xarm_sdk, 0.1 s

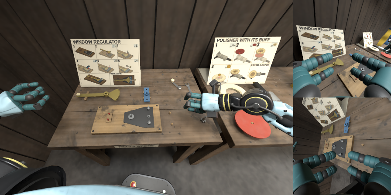R 434 -100 977, 27 75 -60, 29 -66 -69, 23, tips 19 -19 109, 19 20 109, -19 20 109, -19 -20 109. L 350 431 1066, 87 -48 -14, -45 -87 18, 38, tips 19 28 112, 19 -27 111, -19 -27 111, -19 27 111. Base. Camera 127 13 1369, 63 10 -77, 17 -99 0
right.set_servo_cartesian([433.6, -100.0, 977.5, -131.0, -23.3, -0.7])
right.set_gripper_position(172)
right.move_thumb(18.6, -19.3, 109.4)
right.move_index(18.6, 19.5, 108.9)
right.move_middle(-18.6, 19.5, 108.9)
right.move_ring(-18.6, -19.6, 109.0)
left.set_servo_cartesian([350.4, 431.0, 1065.8, 126.6, -76.8, 25.4])
left.set_gripper_position(291)
left.move_thumb(18.6, 27.5, 111.8)
left.move_index(18.6, -26.9, 111.4)
left.move_middle(-18.6, -26.9, 111.4)
left.move_ring(-18.6, 26.9, 111.2)
base.move(0.0, 0.0, 0.0)

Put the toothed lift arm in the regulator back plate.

right.set_servo_cartesian([450.7, -172.2, 934.2, -157.7, -29.2, 13.3])
right.set_gripper_position(173)
right.move_thumb(18.6, -19.4, 109.4)
right.move_index(18.6, 19.7, 109.0)
right.move_middle(-18.6, 19.7, 109.0)
left.set_servo_cartesian([350.3, 431.0, 1065.9, 127.2, -76.8, 24.9])
left.set_gripper_position(294)
left.move_thumb(18.6, 27.9, 111.9)
left.move_index(18.6, -27.2, 111.6)
left.move_middle(-18.6, -27.2, 111.6)
left.move_ring(-18.6, 27.9, 111.3)
